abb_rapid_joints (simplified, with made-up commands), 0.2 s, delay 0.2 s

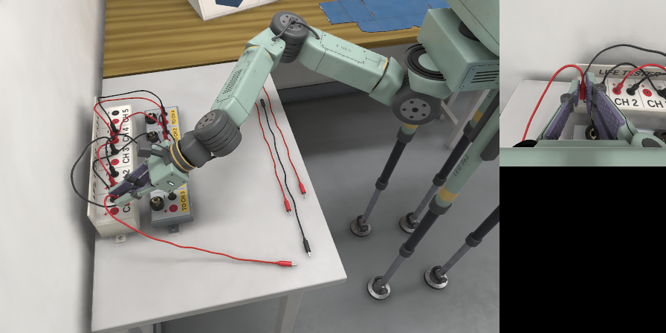R joints 29 106 -88 93 -127 61 71, 938 206 118, 85 13 -52, 15 -99 -1, 10. Torso joints 569. Base. Camera 728 667 772, -7 -61 -79, -99 12 0
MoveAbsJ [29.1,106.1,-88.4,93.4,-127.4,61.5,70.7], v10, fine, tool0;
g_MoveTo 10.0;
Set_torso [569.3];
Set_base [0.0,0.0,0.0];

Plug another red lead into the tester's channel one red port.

MoveAbsJ [24.9,103.5,-91.3,85.6,-133.6,59.7,72.5], v200, fine, tool0;
g_MoveTo 8.0;
Set_base [0.0,0.1,0.0];
